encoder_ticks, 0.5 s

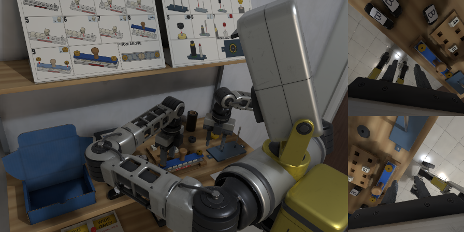R joints 67 53 -65 123 -98 103 125, 362 -197 140, 0 0 -100, -85 -53 0, 44. L joints 83 16 -83 97 84 -96 -83, 408 8 141, 0 0 -100, 29 -96 0, 44. Torso joints 382. Base. Camera -123 526 774, 60 -60 -52, -66 -75 9
2816,2648,1305,3452,933,3217,3471,44,2993,2235,1105,3155,3003,957,1104,44,382,0,0,2048

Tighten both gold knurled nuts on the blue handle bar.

done
